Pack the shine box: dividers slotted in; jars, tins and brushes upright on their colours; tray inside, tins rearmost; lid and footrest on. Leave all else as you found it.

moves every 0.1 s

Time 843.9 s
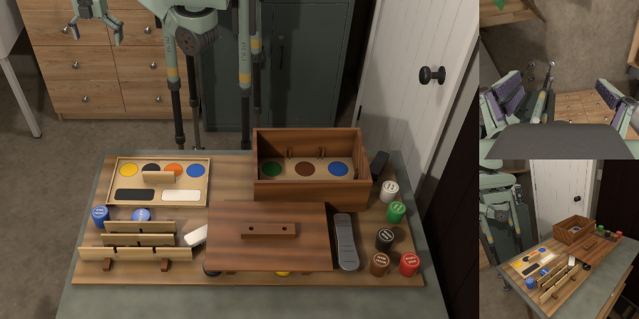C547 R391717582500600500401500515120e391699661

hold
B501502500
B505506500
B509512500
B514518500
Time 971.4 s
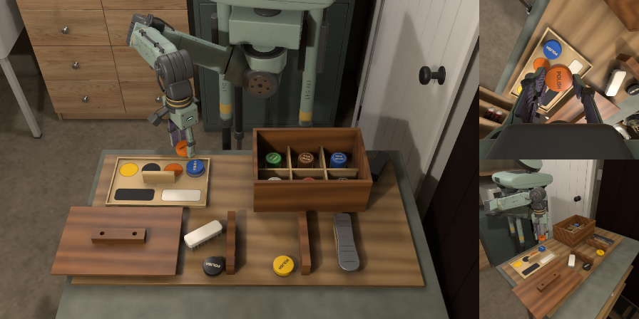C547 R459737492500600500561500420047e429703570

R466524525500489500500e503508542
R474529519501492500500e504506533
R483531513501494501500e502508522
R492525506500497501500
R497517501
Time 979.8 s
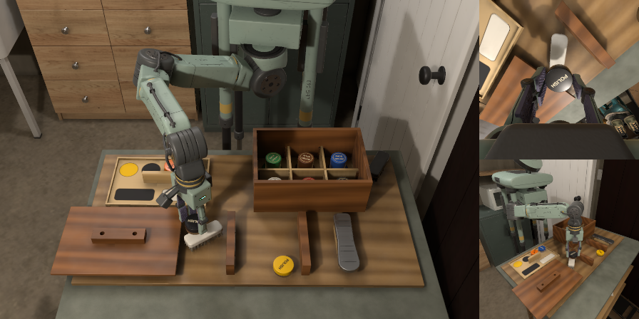C547 R469746439500600499564500423047e441700521

R472500546501496500500e478500546
R473500545501495500500e481503545
R472501545501495500500e483503547
R473501545501496499500e486504546
R473501545501496499500e488506547
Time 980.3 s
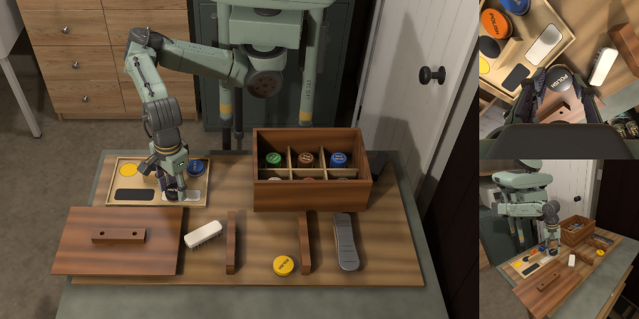C547 R454746464500600499570500429047e431701547

R472500545501496500500e491508548
R473500545501496500500e494508547
R473502544501496500500e497509546
R472503545500496500500e499511547
R473505544500496500500e501513545
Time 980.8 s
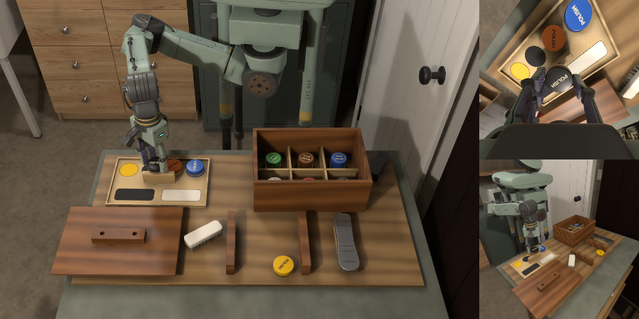C547 R440747488500600499576499434047e429706574

R477508539501496500500e502514539
R482511531501497500500e503513530
R489512518e502510518
R495512507501499500500e500506507
R499508501
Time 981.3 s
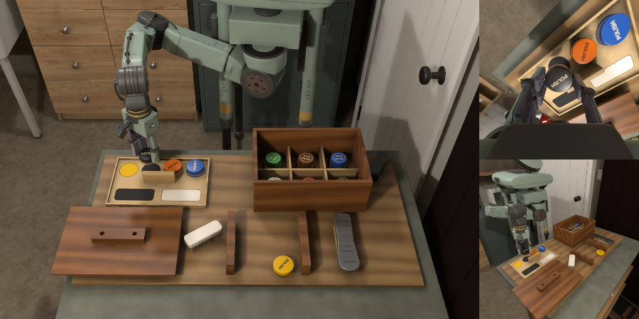C547 R433753500500600500578500438047e430712588

hold
hold
hold
R500507501
R501515501
R501521500
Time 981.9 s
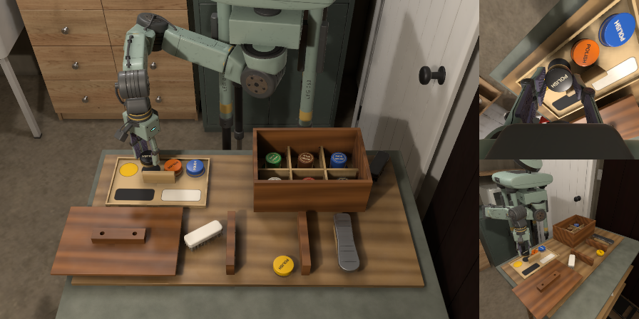C547 R433756500500600500578500438047e429714588

R500523500
R500519500e499508503
R500511500e500503503
Re500501502
R500501501
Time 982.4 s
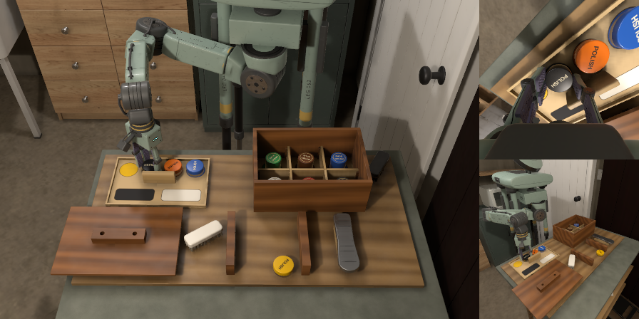C547 R433764500500600500578500438047e429718589

hold
hold
R500501500500500500515
hold
hold
hold
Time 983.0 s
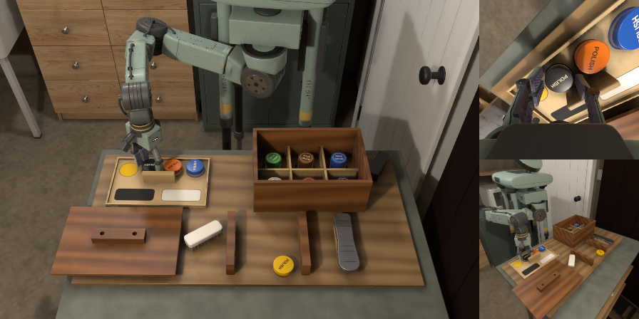C547 R433764500500600500578500438062e429718589

hold
hold
R500491500
R500482499
R502473497e502485496
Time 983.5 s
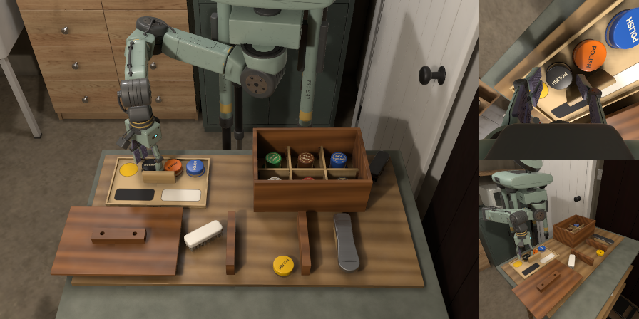C547 R433761500500600500578500438063e429717588

R507469494e502481491
R520474483500501500500e500481480
R532483472500501500508e498482468
R539492465500501500500e498484460
R540498464500502500500e499486458
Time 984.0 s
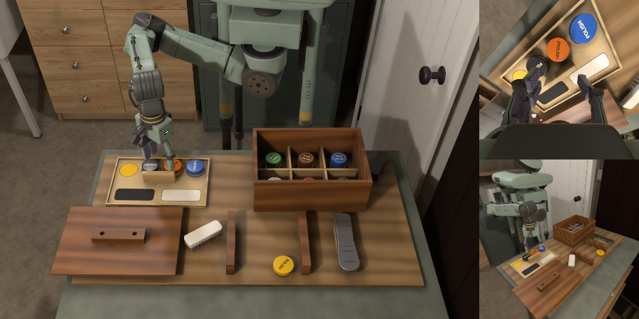C547 R445749489500600500577500437070e429707576

R542500463500502500500e500489455
R541500463500502500500e503489455
R542500463e506489454
R542500463499502500500e509490453
R542500463499502499500e511492453
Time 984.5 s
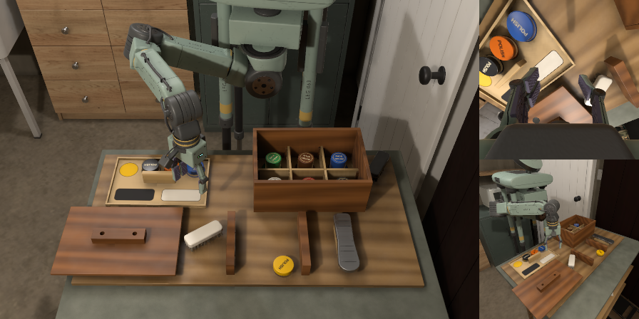C547 R468749469499600501575501434070e431700550

R541500464499502499500e513495453
R541500463e513508448
R540500464499501500500e516510449
R541501463499502500500e522502452
R542500464e527497454
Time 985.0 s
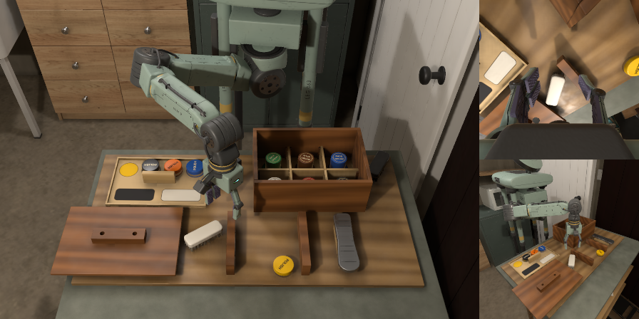C547 R490749449500600500573500431070e440701523

R541501464499502500500e529498457
R540502464499502500500e531500460
R541503463499502500500e534502460
R540505464e535503463
R539508465499501500500e536505466
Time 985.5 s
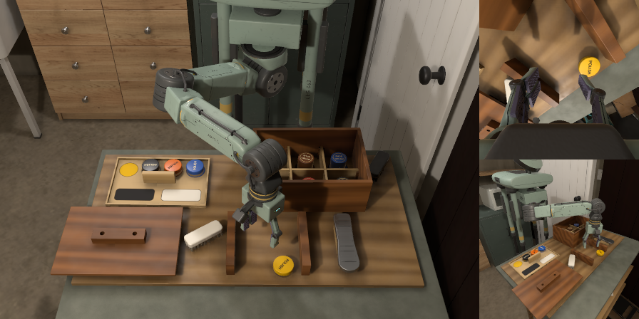C547 R512751429500600501571501429070e458701500

R535513469499502500500e533508471
R523518479e521510481
R511521489e509509490
R503516495e501508496
R500509498
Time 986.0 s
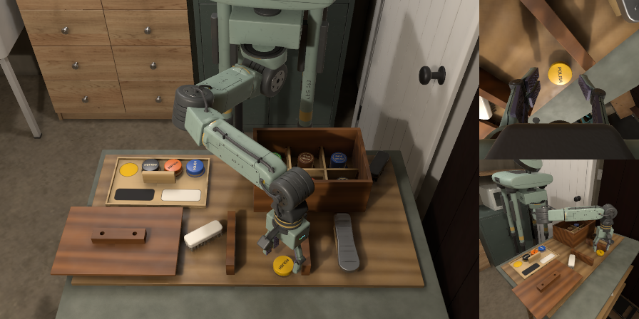C547 R523759419499600500569501428071e468706490

hold
hold
hold
R500506500
R501512499500500499460
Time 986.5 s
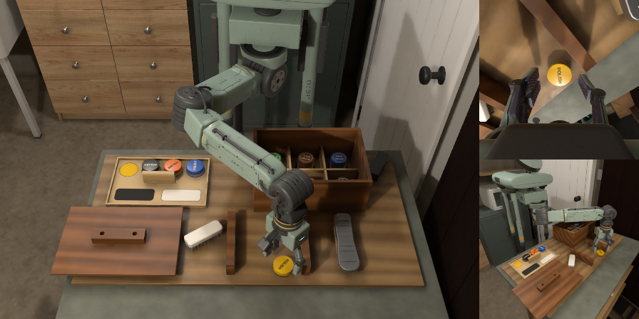C547 R523761419500600500569500428070e468707490

R501513499500500499460
R500511500500500500460
R500506500500500500460
R500502500500500500460
R500500500500500500460
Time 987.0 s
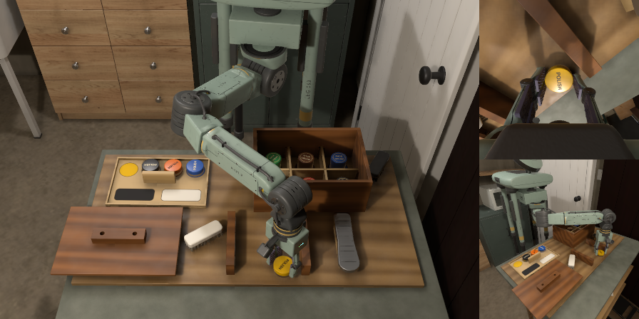C547 R523765419500600500569500428048e467709490

R500500500500500500490
R500500500500500500490
R500500500500500500490
hold
hold
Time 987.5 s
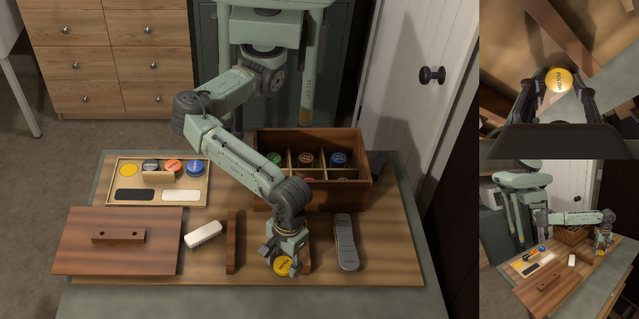C547 R523765419500600500569500428047e467709490

R500493500
R499484500e503489502
R499474501
R496468503
R485471512
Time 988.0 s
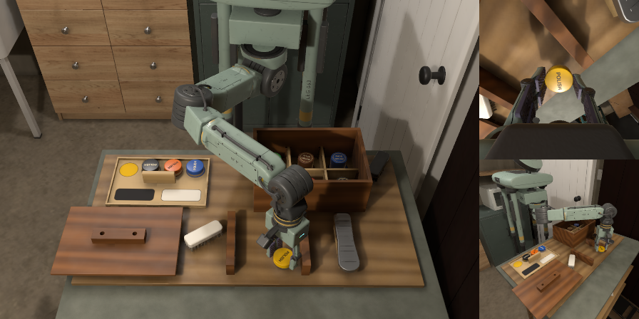C547 R523756420500600500569500428047e468705491

R472478521e477487522
R462486528e468489530
R459492531e465494533
R457496532e465497535
R458499532e468498537
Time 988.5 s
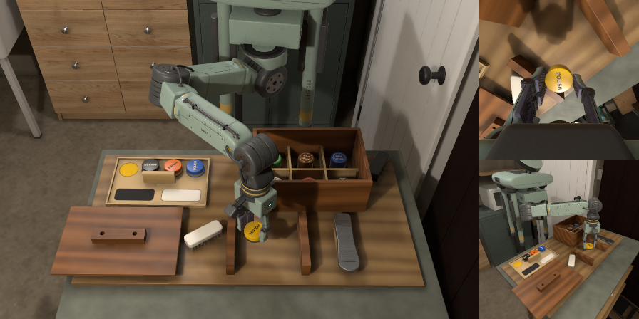C547 R504748434500600499569499428047e451700507

R457500532e470501538
R456501533e472502540
R457501532e475504540
R458500532e478505540
R457500532e480505542
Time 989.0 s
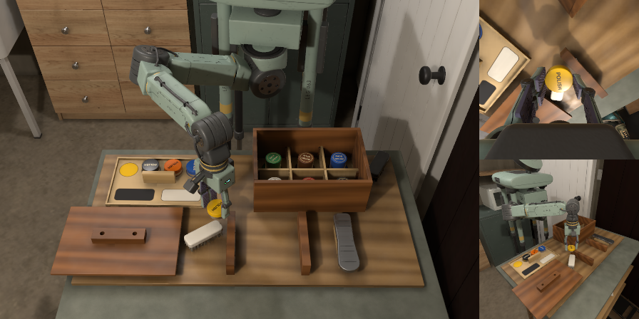C547 R481748451500600499569499428047e437701530

R457500533e482506542
R457500533e485507542
R457500532e488506542
R457500531e490508541
R457500532e492509540
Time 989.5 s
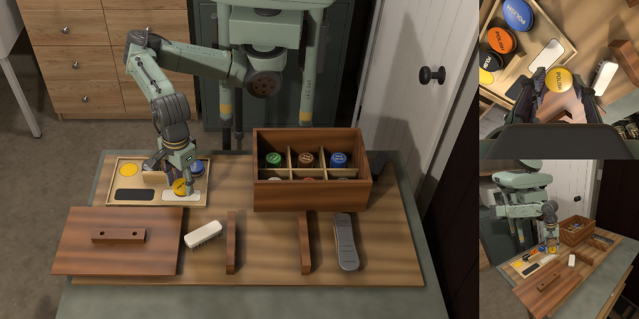C547 R458748469500600499569499428047e429705553

R458501532e495508539
R458501532e497508537
R457501532e499508536
R457501532e504498537
R457502532e507493536
